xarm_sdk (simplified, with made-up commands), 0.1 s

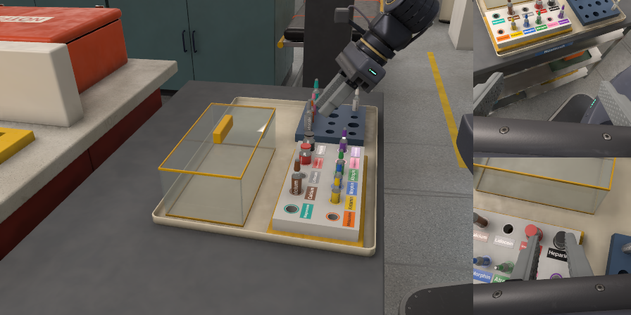R 510 -94 945, 62 -5 -78, -8 -100 0, 29. L 273 218 1081, 43 -61 -66, -77 -63 8, 110. Camera 745 650 1287, -7 -86 -51, -99 11 -4
right.set_servo_cartesian([510.3, -94.3, 945.0, 179.9, -38.4, -4.3])
right.set_gripper_position(223)
left.set_servo_cartesian([273.2, 217.8, 1081.4, 173.5, -48.2, -45.9])
left.set_gripper_position(850)

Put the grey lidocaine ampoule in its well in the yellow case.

right.set_servo_cartesian([506.9, -147.5, 942.4, 179.8, -38.3, -5.7])
left.set_servo_cartesian([273.0, 217.6, 1081.4, 173.6, -48.2, -46.0])
